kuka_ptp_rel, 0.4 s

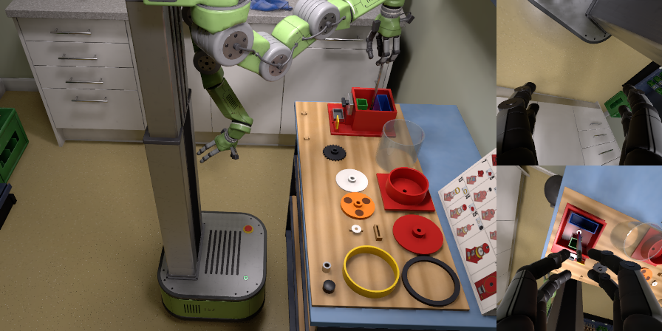R joints -37 53 48 1 45 -127 148, 559 165 1135, 0 0 -100, 41 -91 0, 25, tips 19 -21 146, 18 21 146, -18 21 147, -18 -21 146. L joints -3 -40 35 33 147 66 -153, -2 257 591, -44 24 -87, -80 -55 25, 126, tips 18 74 147, 18 -74 147, -18 -74 147, -18 74 147. Torso joints 808. Base. Camera 177 -1184 1939, -2 71 -70, 100 4 1

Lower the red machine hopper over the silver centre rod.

R: PTP_REL {A1 3.85, A2 -6.64, A3 13.95, A4 0.97, A5 8.34, A6 -5.85, A7 -4.93}
R: GRIP(49.4)
R: SET_thumb({thumb_x 0.0, thumb_y -14.6, thumb_z 0.0})
R: SET_index({index_x 0.0, index_y 14.5, index_z 0.0})
R: SET_middle({middle_x 0.0, middle_y 14.1, middle_z 0.1})
R: SET_ring({ring_x 0.0, ring_y -14.4, ring_z 0.1})
L: PTP_REL {A1 -1.07, A2 -0.06, A3 0.03, A4 0.10, A5 0.49, A6 0.26, A7 0.53}
